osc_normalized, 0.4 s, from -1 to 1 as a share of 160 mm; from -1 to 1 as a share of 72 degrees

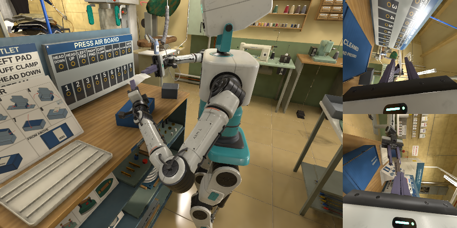R 459 -110 231, 35 93 -7, 15 2 99, 0. L 475 7 197, 45 -87 21, 25 35 90, 34. Base. Camera 142 832 525, 14 -86 -49, -98 -18 3

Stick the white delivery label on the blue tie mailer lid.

[0.000, 0.000, 0.000, 0.000, 0.000, 0.000, 1.00, -0.002, -0.001, 0.000, 0.000, 0.000, 0.000, 1.00, 0.000, 0.000, 0.000]
